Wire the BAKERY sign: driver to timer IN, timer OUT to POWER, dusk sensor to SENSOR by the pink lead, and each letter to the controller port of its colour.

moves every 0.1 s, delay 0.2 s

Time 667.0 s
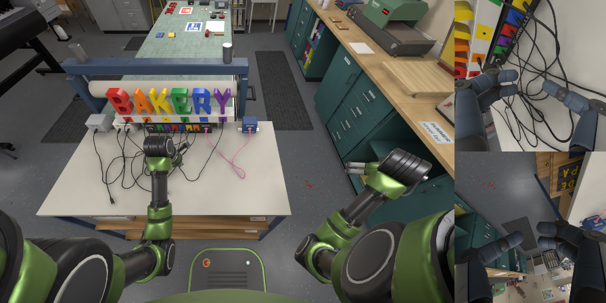C555 R624649331488586549402481510018t500482630i512517630m488517630e573657260 L439666365470566568554571455032t500525629i512476631m488476631e448658259 E500555

L495506475490459479500
L495506474488458480500
L494507474488458482500
L493508473489457483500
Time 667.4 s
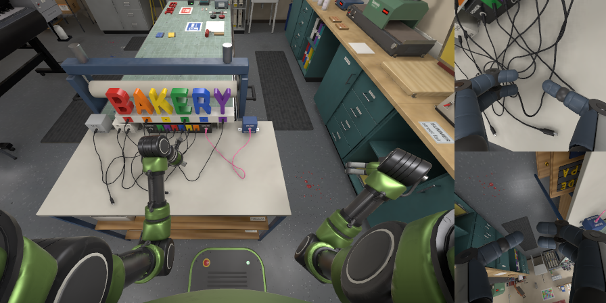C555 R624649331488586549402481510018t500482630i512517630m488517630e573657260 L437668357463580547584550482032t500525629i512476631m488476631e448658259 E500555

L493508473493456483500
L493509472497455484500
L494509472500455484500
L493510471502455484500
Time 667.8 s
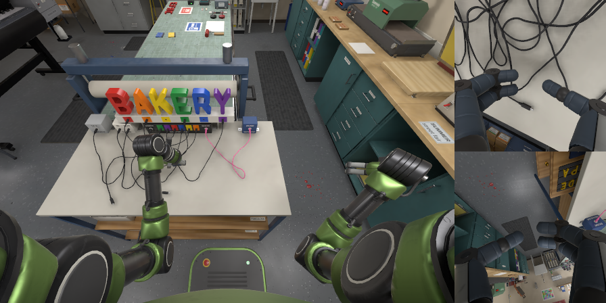C555 R624649331488586549402481510018t500482630i512517630m488517630e573657260 L436671348464591519593533519032t500525629i512476631m488476631e447658260 E500555

L493510471503455484500
L492511471503455484500
L492512471502455484500
L492514471502456484500
